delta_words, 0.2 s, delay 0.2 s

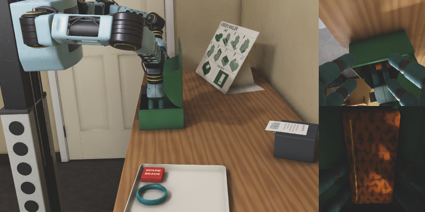R -33 515 1301, 0 100 0, -1 0 -100, 52, tips 19 -34 130, 19 34 131, -19 34 131, -19 -34 131. L -30 393 1540, 0 82 -58, 96 -15 -22, 40, tips 19 28 131, 19 -28 131, -19 -28 131, -19 28 131. Base. Camera 534, -2 34 94, 100 5 0

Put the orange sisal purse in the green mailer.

R right 0 open 12t500494500i500506500m500506500r500494500 L right 0 tipaway 0 open 1t500500500i500500500m500500500r500500500
